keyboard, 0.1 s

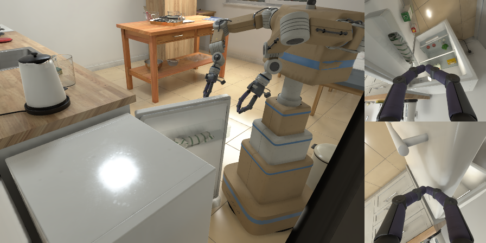R 141 584 1266, -32 80 -50, 23 -45 -86, 0, tips 0 -4 145, 0 6 146. L 276 515 989, -52 84 -15, 28 0 -96, 0, tips 0 7 146, 0 -6 146. Base. Camera 1409, 1 51 86, 100 -2 0

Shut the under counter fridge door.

R> d7 s24 q3 j2 thumb 0 -7 4 index 0 10 6
